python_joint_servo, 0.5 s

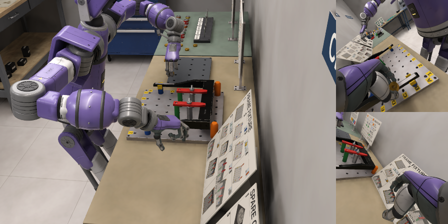R joints 83 102 -76 114 118 -38 -38, 392 -380 164, 14 10 -99, 80 57 17, 62, tips 15 8 124, 23 85 125, 6 85 126, -10 41 66. L joints 75 85 -71 128 111 -59 -57, 302 224 105, 0 1 -100, 0 100 1, 23, tips 15 -27 124, 24 -64 125, 6 -65 125, -10 -42 56. Torso joints 495. Base. Camera 557 -1336 924, -15 82 -55, 99 14 -6
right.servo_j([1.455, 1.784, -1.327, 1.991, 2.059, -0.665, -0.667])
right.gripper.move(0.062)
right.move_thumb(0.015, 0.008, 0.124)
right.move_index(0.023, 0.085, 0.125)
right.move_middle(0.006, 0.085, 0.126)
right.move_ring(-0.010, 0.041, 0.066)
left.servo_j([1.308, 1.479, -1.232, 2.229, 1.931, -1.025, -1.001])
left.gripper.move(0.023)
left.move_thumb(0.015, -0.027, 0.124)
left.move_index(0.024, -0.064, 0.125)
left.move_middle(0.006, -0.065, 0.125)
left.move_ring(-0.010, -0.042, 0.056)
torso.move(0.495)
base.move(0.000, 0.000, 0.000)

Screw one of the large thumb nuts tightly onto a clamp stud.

right.servo_j([1.454, 1.782, -1.331, 1.989, 2.061, -0.663, -0.670])
left.servo_j([1.484, 1.110, -1.243, 2.126, 1.698, -1.053, -0.481])
left.gripper.move(0.008)
left.move_thumb(0.016, -0.041, 0.121)
left.move_index(0.023, -0.057, 0.123)
left.move_middle(0.006, -0.059, 0.123)
